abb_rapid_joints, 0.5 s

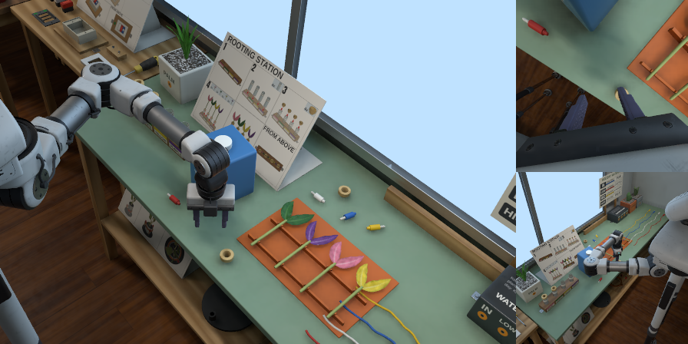R joints -39 86 95 125 97 89 44, 601 -154 98, 0 2 -100, 77 -64 -1, 56. Torso joints 667. Base. Camera 93 -808 1156, 49 49 -72, 75 -66 6
MoveAbsJ [-39.1,85.7,95.3,124.7,96.6,88.9,44.1], vmax, fine, tool0;
g_MoveTo 55.7;
Set_torso [667.3];
Set_base [0.0,0.0,0.0];

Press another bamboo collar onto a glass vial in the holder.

MoveAbsJ [-29.0,81.7,98.2,117.3,101.3,87.0,40.7], vmax, fine, tool0;
